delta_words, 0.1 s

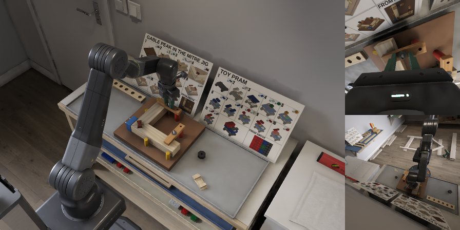R -16 1104 1035, 1 100 0, 62 -1 -79, 34. Base. Camera 1226, 0 75 66, 100 0 0

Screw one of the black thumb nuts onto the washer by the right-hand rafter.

R right 1 up 9 tipaway 0 B500500500
